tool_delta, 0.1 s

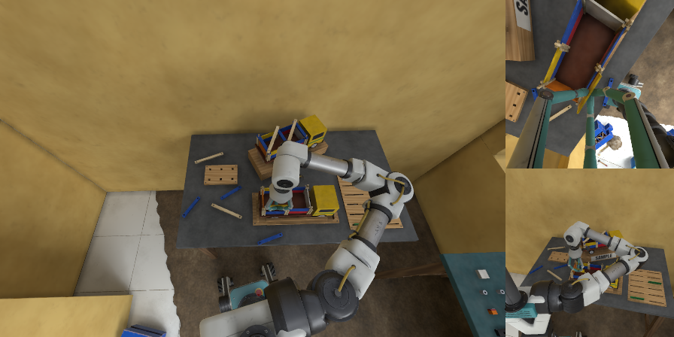R 94 841 300, 0 100 1, 2 1 -100, 1, tips 0 -8 199, 5 4 199, -4 4 199. Base. Camera 1811, 0 87 50, 100 0 0

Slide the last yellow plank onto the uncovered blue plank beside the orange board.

R500501507500500500499t500510496i489493495m512492494
